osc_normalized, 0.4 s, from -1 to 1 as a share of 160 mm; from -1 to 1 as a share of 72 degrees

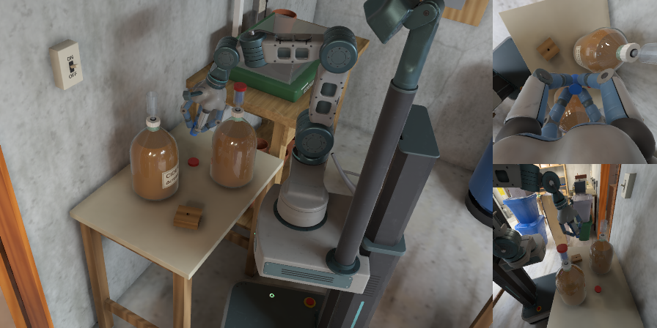R 403 -160 324, 29 0 -96, 13 -99 4, 19, tips 0 -19 157, 20 0 158, 0 20 157, -18 0 158. Base. Camera 162 996 1149, 5 -77 -63, -99 -14 9

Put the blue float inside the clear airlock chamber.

[0.308, -0.093, 0.467, -0.010, -0.024, 0.002, 0.94, 0.000, 0.000, 0.000, 0.000, 0.000, 0.000, 0.000, 0.000, 0.000, 0.000, 0.000, 0.000, 0.000, 0.000, 0.000]
